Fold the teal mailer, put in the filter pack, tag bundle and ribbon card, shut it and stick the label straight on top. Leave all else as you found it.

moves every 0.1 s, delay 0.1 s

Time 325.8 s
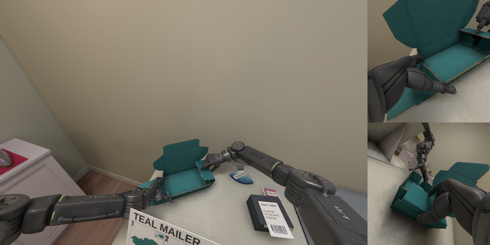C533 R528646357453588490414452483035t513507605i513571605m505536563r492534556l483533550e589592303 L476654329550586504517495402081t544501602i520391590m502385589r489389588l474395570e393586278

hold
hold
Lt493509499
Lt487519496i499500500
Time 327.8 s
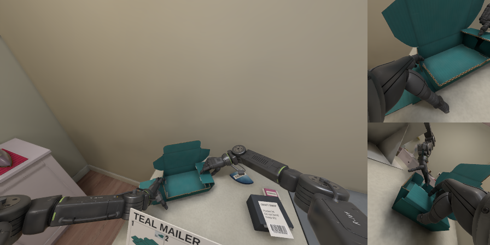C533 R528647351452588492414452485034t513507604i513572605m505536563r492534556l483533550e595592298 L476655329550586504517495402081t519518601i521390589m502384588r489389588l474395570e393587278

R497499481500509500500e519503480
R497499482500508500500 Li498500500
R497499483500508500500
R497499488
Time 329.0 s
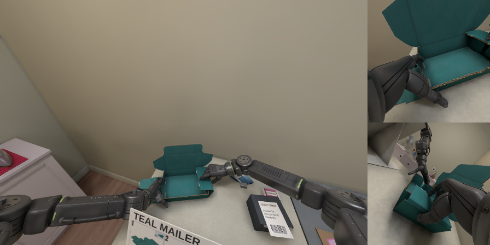C533 R527647343451587499413451498034t513507604i513572605m505536563r492534556l483533550e605593288 L476655329550586504517495402081t521506604i521390590m502384588r489389588l474395570e393587278

Lt497501500i498498498
Lt499506499
Lt500494501i499498499m501502502
Lt502490502
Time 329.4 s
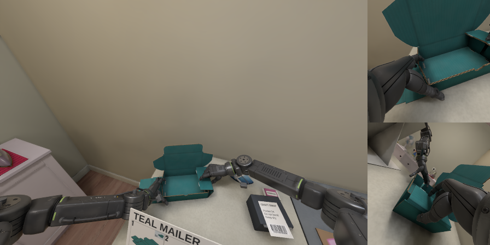C533 R527647343451587499413451498034t513507605i513572605m505536563r492534556l483533550e605593288 L476655329550586504517495402081t519500605i521390589m502384588r489389588l474395570e393587278

Lt502489502
Rt500501499
hold
hold
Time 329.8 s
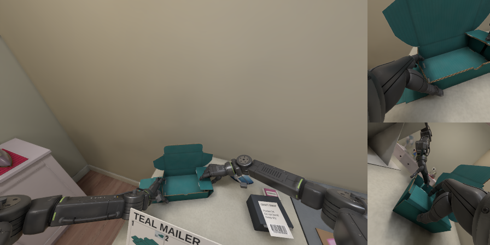C533 R527647343451587499413451498034t512507605i513572605m505536563r492534556l483533550e605593288 L476655329550586504517495402081t520491607i522389589m502384588r489389588l474395570e393587278

hold
R493502498500498493500
R486505497500497487500
R482506497501497481500
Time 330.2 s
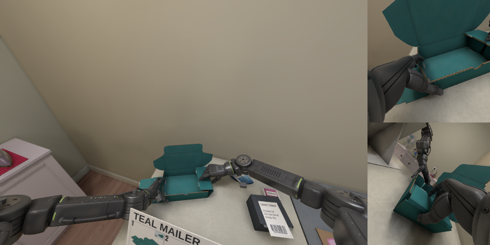C533 R526647342454589498411454497034t512507604i513572605m505536563r492534556l483533550e604592289 L476655329550586504517495402081t520490607i522389589m502384588r489389588l474395570e393587278

R484506498501499478500
R488505499501499477500
R492505499501500478500
R496503500501500484500e491484516 L500500499499500500500
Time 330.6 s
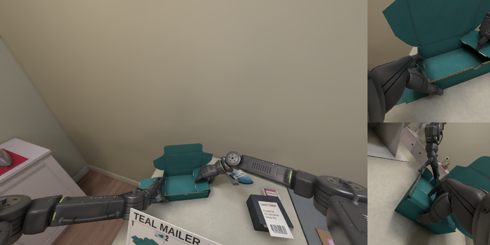C533 R522650342478598499403478495035t512506604i513572605m505536563r492534556l483533550e602587295 L476655329550586504517495402081t520490607i522389589m502384588r489389588l474395570e393587278

hold
hold
Rt500503500
hold
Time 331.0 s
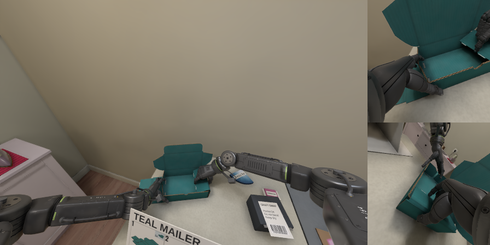C533 R521651342489599499401489495035t513506604i513572605m505536563r492534556l483533550e600583299 L476655329550587504517494402081t520490607i522388589m502384588r489389588l474395570e394587278

Ri500497500
R501500499500499498500t500501500i500494500
R503501499500499497500
R503502499500498496500i500495500
R502502500501498496500i500495500
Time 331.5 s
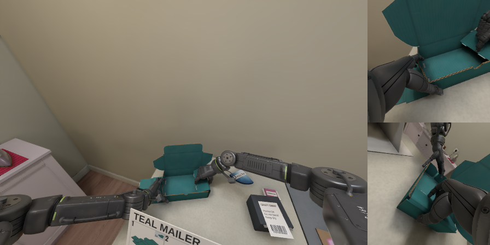C533 R522651342490600499401490494033t513506604i513567605m505536563r492534556l483533550e599583299 L476655329550587504517494402081t520490607i522388589m502384588r489389588l474395570e394587278

R501501499501498495500t500508500i500494499m500500499r500500499
R502501499500499495500t501509500i501492499m500500498r500500498l500500499
R503501499500500496500t500509500i501492499l500500498
R503502500500500496500i501492500m500500498r500500498
